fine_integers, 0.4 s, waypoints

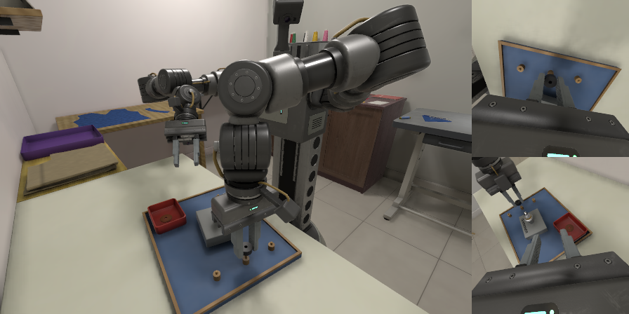R 562 98 135, 47 65 -60, 81 -59 0, 40. L 596 355 53, 0 0 -100, 98 -20 0, 23. Camera 816 580 388, -60 -68 -42, -74 67 -3
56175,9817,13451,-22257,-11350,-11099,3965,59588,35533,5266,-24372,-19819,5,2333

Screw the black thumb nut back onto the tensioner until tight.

56155,9780,13467,-22257,-11347,-11104,3965,59318,33779,10480,-21311,-23109,-2,1549
